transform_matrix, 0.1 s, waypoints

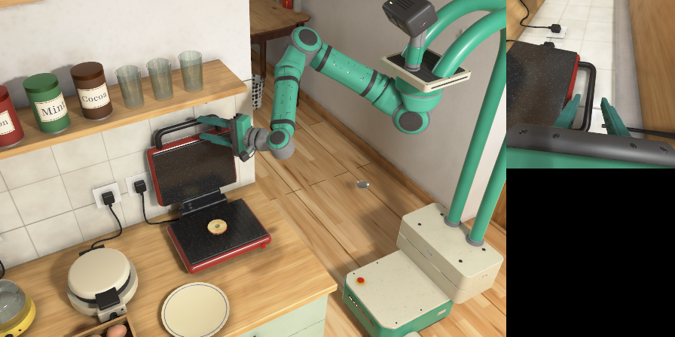R 736 -217 373, 58 -81 -7, 0 -8 100, 50. Camera 1157 1009 1225, -34 -70 -62, -89 45 -3
matrix: 0.818 0.000 0.576 0.736 0.574 -0.085 -0.815 -0.217 0.049 0.996 -0.070 0.373; gripper: 0.050

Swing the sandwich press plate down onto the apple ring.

matrix: 0.818 0.000 0.575 0.737 0.573 -0.086 -0.815 -0.222 0.049 0.996 -0.070 0.372; gripper: 0.047
